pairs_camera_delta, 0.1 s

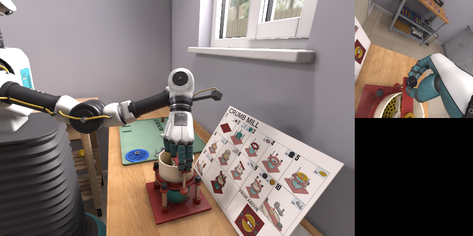R 20 121 517, -1 93 36, -4 36 -93, 21, tips 15 28 124, 24 64 125, 6 65 125, -10 43 56, -22 42 51. Base. Camera 490, 1 -93 -36

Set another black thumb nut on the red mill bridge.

position x=+0 y=-1 z=+0 rotation rx=+0.0 ry=-4.2 rz=-1.5 grip=+3 thumb thumb_x=+0 thumb_y=-3 thumb_z=+0 index index_x=+0 index_y=+3 index_z=+0 middle middle_x=+0 middle_y=+3 middle_z=+0 ring ring_x=+0 ring_y=+0 ring_z=+0 little little_x=+0 little_y=+0 little_z=+0
